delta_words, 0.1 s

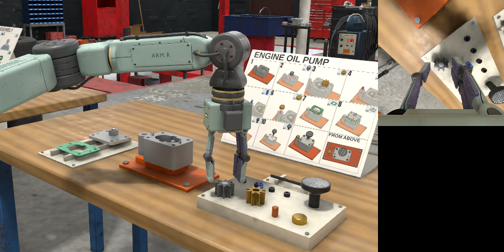R 78 342 854, 0 100 -1, 98 0 22, 48. Base. Camera 420, 0 28 96, 100 -1 0

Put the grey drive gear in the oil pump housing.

R down 12
